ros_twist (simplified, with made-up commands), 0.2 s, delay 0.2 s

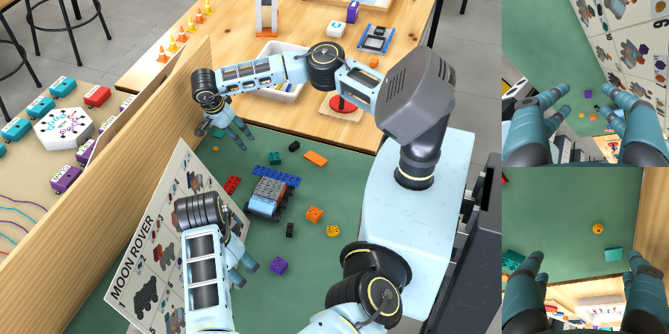R 579 -319 952, -9 -33 -94, 96 -26 0, 112, tips 18 -66 131, 19 66 131, -19 66 131, -19 -66 131. L 332 184 1094, -8 -25 -97, 95 -32 1, 43, tips 19 30 131, 19 -29 131, -19 -30 131, -19 30 131. Base. Camera 39 718 1973, 29 -64 -71, -92 -39 -3

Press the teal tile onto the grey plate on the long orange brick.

right_twist: {linear: {x: 0.006, y: -0.006, z: -0.056}, angular: {x: 0.00, y: 0.00, z: 0.00}}
right_gripper: {position: 0.112}
right_thumb: {thumb_x: 0.000, thumb_y: 0.000, thumb_z: 0.000}
right_index: {index_x: 0.000, index_y: 0.000, index_z: 0.000}
right_middle: {middle_x: 0.000, middle_y: 0.000, middle_z: 0.000}
right_ring: {ring_x: 0.000, ring_y: 0.000, ring_z: 0.000}
left_twist: {linear: {x: 0.000, y: 0.000, z: 0.000}, angular: {x: 0.00, y: 0.00, z: 0.00}}
left_gripper: {position: 0.043}
left_thumb: {thumb_x: 0.000, thumb_y: 0.000, thumb_z: 0.000}
left_index: {index_x: 0.000, index_y: 0.000, index_z: 0.000}
left_middle: {middle_x: 0.000, middle_y: 0.000, middle_z: 0.000}
left_ring: {ring_x: 0.000, ring_y: 0.000, ring_z: 0.000}
cmd_vel: {linear: {x: 0.000, y: 0.000}, angular: {z: 0.00}}
